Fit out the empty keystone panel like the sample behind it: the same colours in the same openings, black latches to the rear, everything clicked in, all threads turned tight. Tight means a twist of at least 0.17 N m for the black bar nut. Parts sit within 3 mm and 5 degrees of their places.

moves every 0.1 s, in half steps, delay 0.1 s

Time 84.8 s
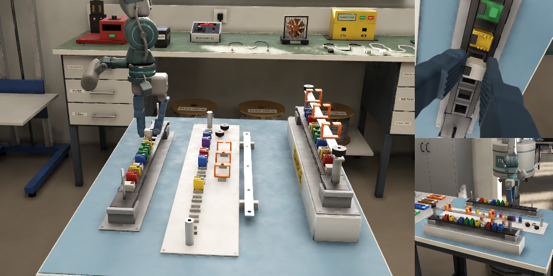C522 R460610529500600500400500506021e433454520

R498524502
R498514500
R496506498
R498502498
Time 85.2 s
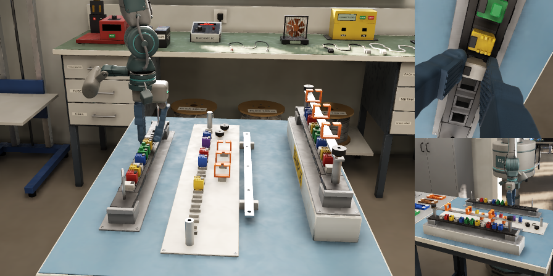C522 R460614529501600500400501506021e435458521

hold
hold
hold
R496498498500500500513
hold
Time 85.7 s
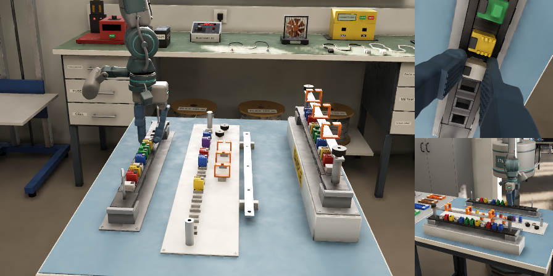C522 R460614529501600500400501506021e435458521

hold
hold
hold
hold
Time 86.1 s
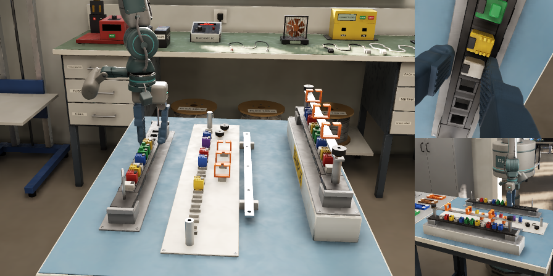C522 R460614529500600500400500506034e435458521

hold
hold
R500498498
hold
hold
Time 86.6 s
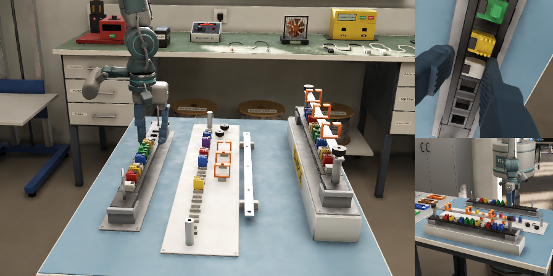C522 R460615529500600500400500506034e435459521

hold
R496484500
R496472500
R500468500
R504474498
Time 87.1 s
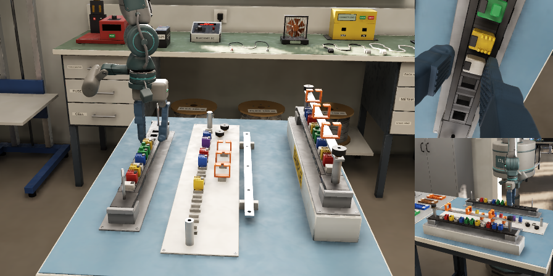C522 R460611529501600500400501506034e434455521

R520486495
R530498494
R522510497
R508514500
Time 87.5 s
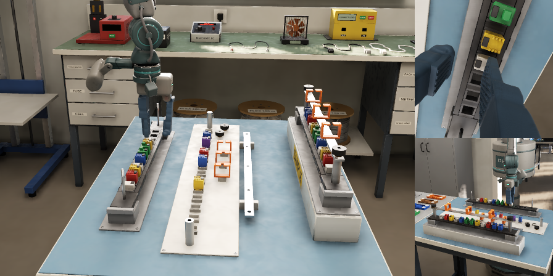C522 R465609529500600500400500506034e434456519

R498516500
R494518498
R494526498
R494530498
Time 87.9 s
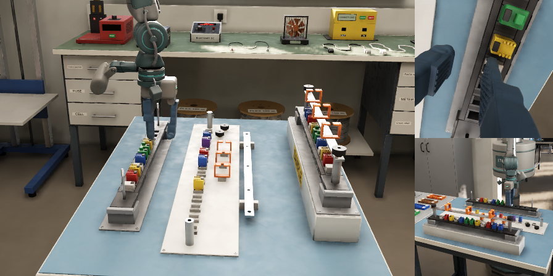C522 R466611529501600500400501506034e435457520

hold
R494526498
R494512498
R494496498
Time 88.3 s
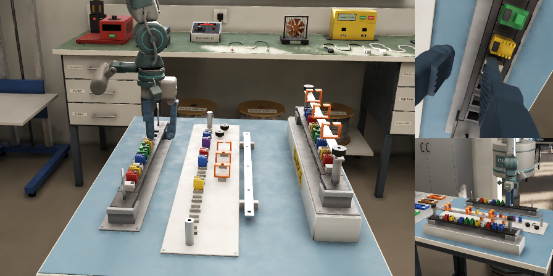C522 R466611529500600500400500506034e435457520

R494494498
hold
hold
R502474498500514500500
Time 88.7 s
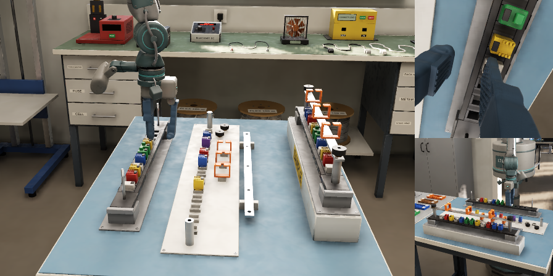C522 R465611529500600500400500506034e434457520

R514456497500532500500
R527454493500560500500
R537466492500584500500
R541476491500596500500
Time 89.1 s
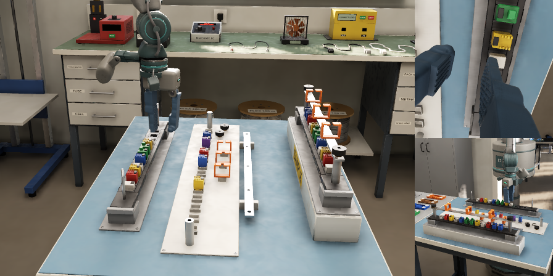C522 R469604528500600500407500537034e433452517

R541482493501600497500
R537488492500604497500
R536492492501604499500
R535494493500604500500
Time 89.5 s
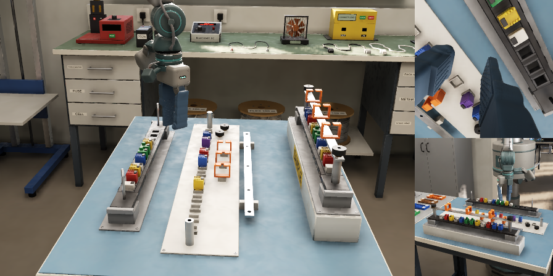C522 R478601527501600500457500591034e434453515

R534496493500604500500
R533498493500604498500
R534498493500606498500
R535500492500604498500
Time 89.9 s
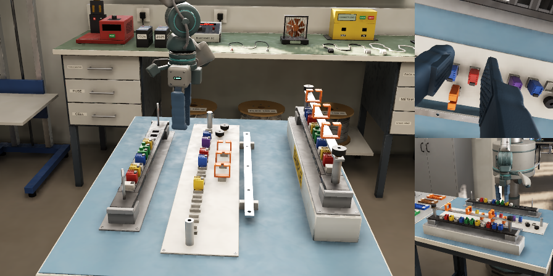C522 R486601525500600500533500594034e436456514

R536504492499604498500
R537510493499602498500
R538514492499600499500
R534526491499592497500
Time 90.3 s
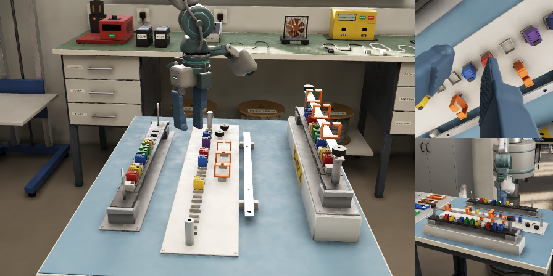C522 R496603524500600500593500537034e438463512

R531534493501578498500
R517538496500552498500
R508536497500528498500
R500520500500512498500
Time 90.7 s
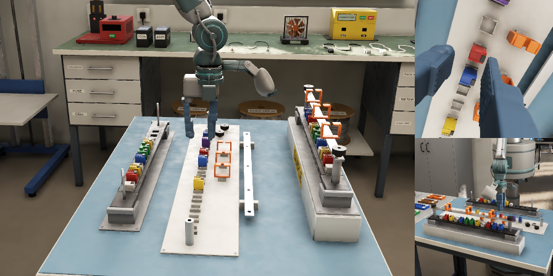C522 R500610523500600500600500497034e440473511

R498506500
hold
R498496498
hold
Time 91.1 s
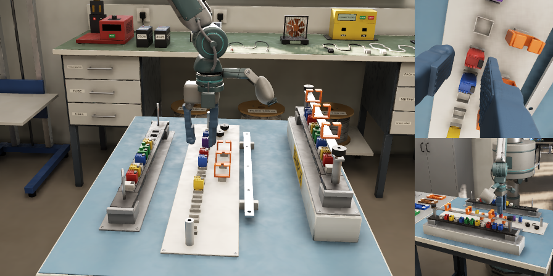C522 R501612523501600500600499494034e441474512

hold
R498514498
R498532496
R494538496
R494530498
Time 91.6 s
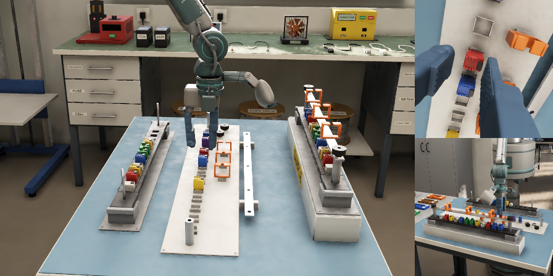C522 R501617523501600500600499494034e441479511

R494516498
R496504498
hold
R496498498500500500466
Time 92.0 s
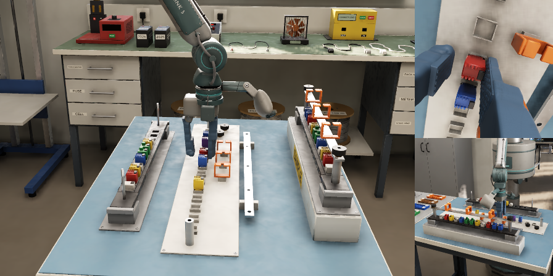C522 R500620523501600500600499494034e441481511

hold
hold
R498496500
hold
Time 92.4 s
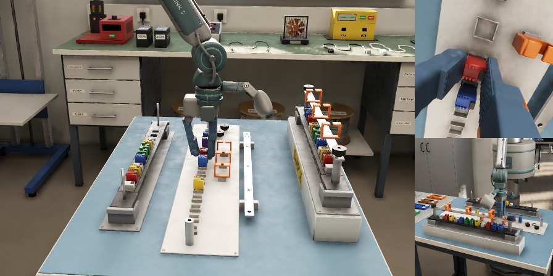C522 R500620523501600500600499494021e441481512

hold
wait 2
R496474498
R492452500
R478430507
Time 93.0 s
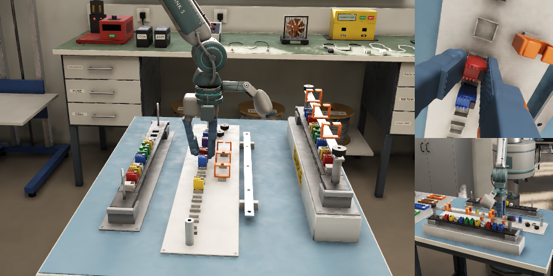C522 R500616523501600500600499494021e441476512

R457426515
R433436524
R416460530
R408480534
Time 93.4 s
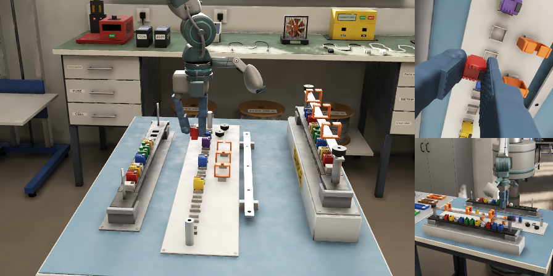C522 R490604527502600500600498494021e436459516

R408494534
R414504532
R426510527
R447518517
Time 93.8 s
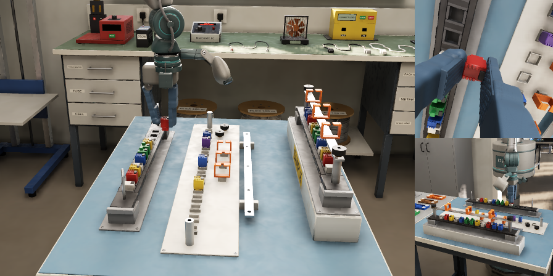C522 R471604534501600500600499494021e432453523

R468522508
R486516501
hold
hold
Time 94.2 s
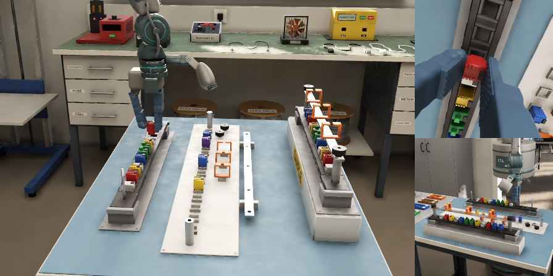C522 R466608536501600500600499494021e433455524

hold
R498508498
R498520498
R498526498
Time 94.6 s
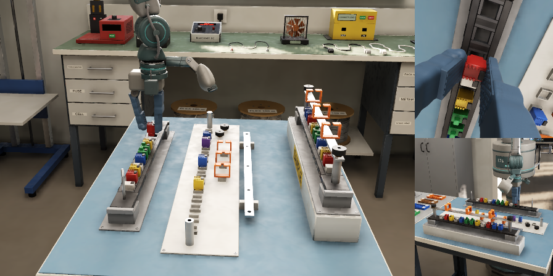C522 R466610536501600500600499494021e433457524

R498524498
R498520498
R498518498
R498518498
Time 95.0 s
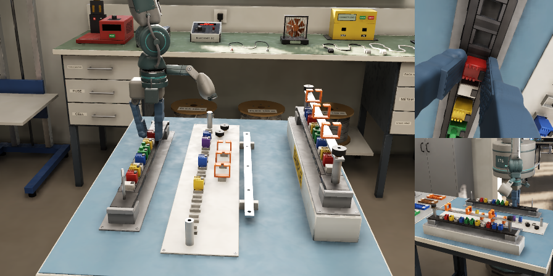C522 R466614536501600500600499494021e434460525

R498522498
R498524498
R498522498
R498514498
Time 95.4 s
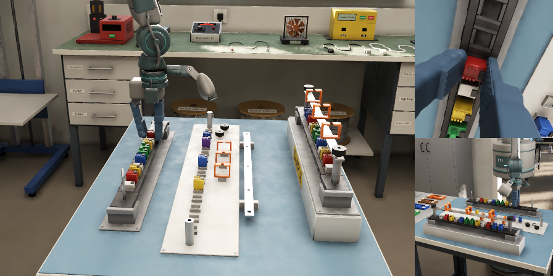C522 R466614536500600500600500494021e434461524

R498504498
R498496498
R498492500
hold
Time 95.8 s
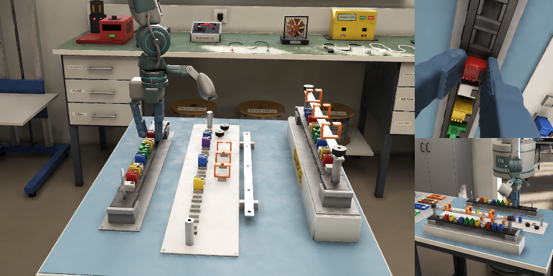C522 R466614536500600500600500494021e434460525

hold
R498494498498500498512
R498496498
hold
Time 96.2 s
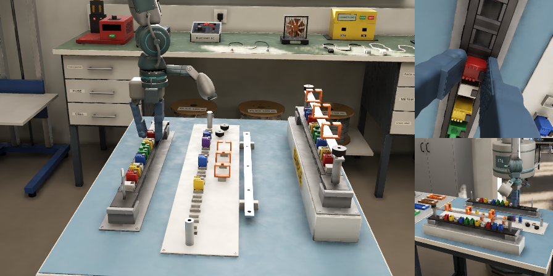C522 R466614536501600500600499494021e434460525

hold
hold
hold
hold
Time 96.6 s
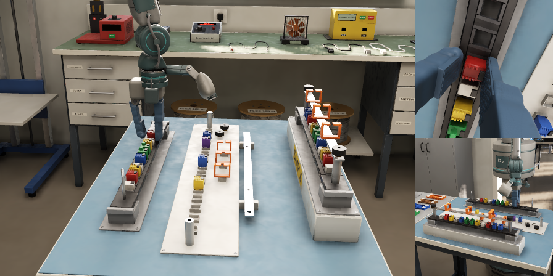C522 R466614536501600500600499494033e434460525

hold
R504476496
R513456489
R536448472
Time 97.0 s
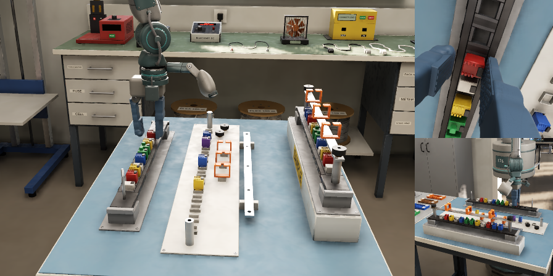C522 R468608535501600499600499494033e433456524

R557454456
R575468447
R581484443
R583498441
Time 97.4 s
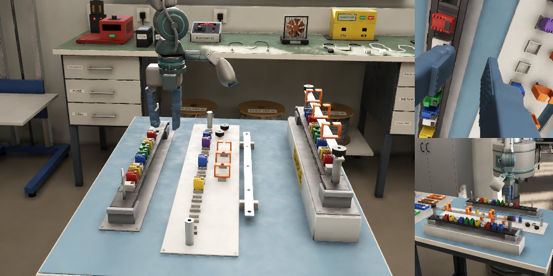C522 R482603525501600499600499494033e436456514

R581504443
R569518450
R556530459
R533536474
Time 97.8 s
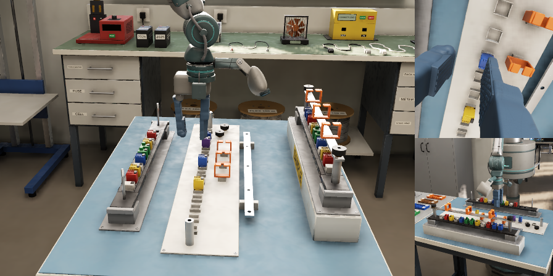C522 R498607515500600499600500494033e440467507

R513534487
R502520496
hold
hold
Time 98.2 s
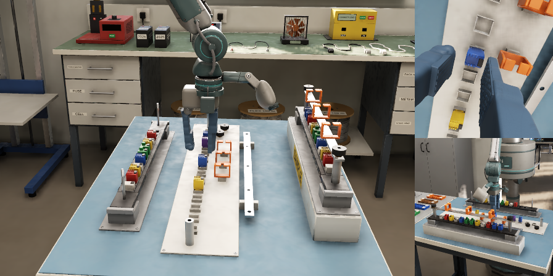C522 R500612513501600499600499494033e441472506

hold
R496516498502498500500
R496534498
R494540498
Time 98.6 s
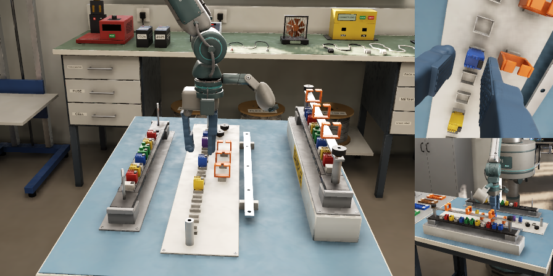C522 R500616513501600500600499495033e442476505

R494530498
R496516500
hold
hold
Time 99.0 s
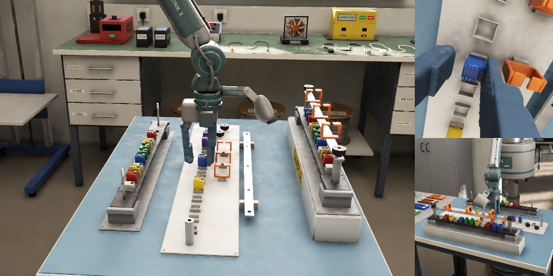C522 R500621513501600500600499495033e442480505

R496496498500500500467
hold
hold
hold
hold
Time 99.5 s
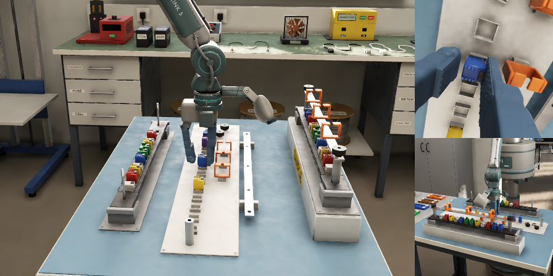C522 R500620513501600500600499495021e442480505

hold
hold
hold
R498474500
R494452502
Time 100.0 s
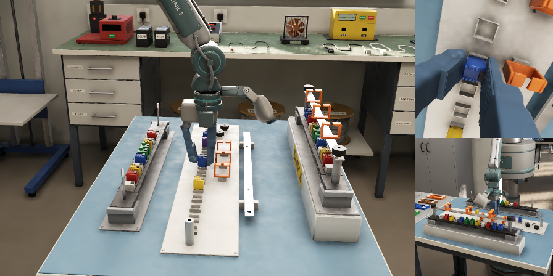C522 R500619513501600500600499495021e442478506

R483430513
R467424526
R452432543
R437450555
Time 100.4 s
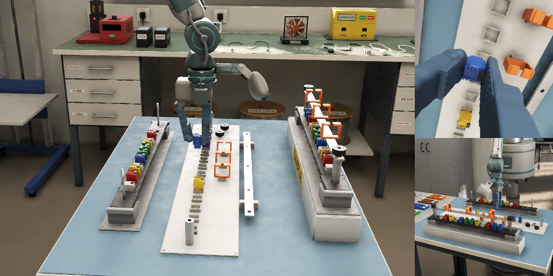C522 R492604520501600500600499495021e438462509

R429470562
R427484564
R425496566
R425502566
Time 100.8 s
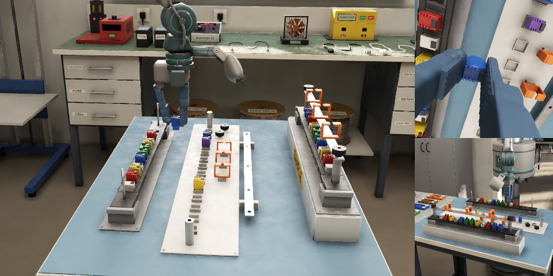C522 R479601532501600500600499495021e433453519

R433512558
R444520547
R462526530
R479526515
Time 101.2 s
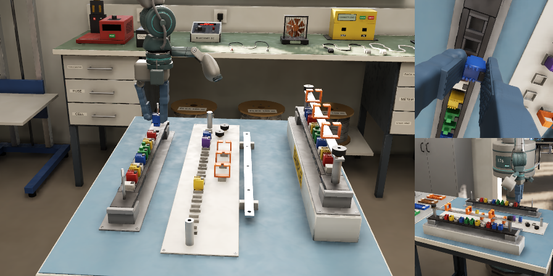C522 R467605543501600500600499495021e431454528

R490516505
R498504500
hold
hold
R496508498
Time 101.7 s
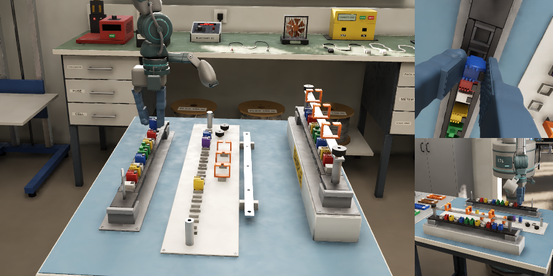C522 R466608544501600500600499495021e431456529

R496520498
R498526498
R500522498
R498520498
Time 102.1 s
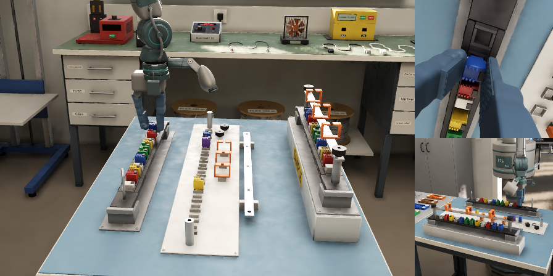C522 R466613544500600500600500495021e433461530

R498518498
R498518498
R498524498
hold
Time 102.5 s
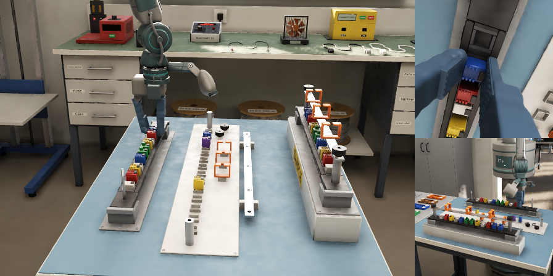C522 R466614544500600500600500495021e433462530

hold
R498514498
R498504498
R498498498
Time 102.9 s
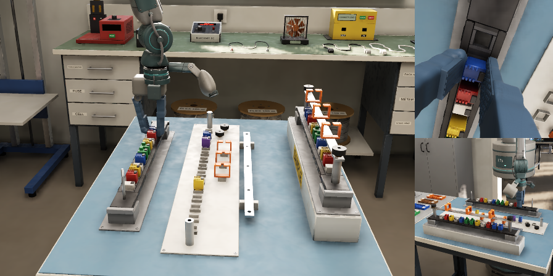C522 R466614544500600500600500495021e433462530

R498494498
hold
R498492498
hold
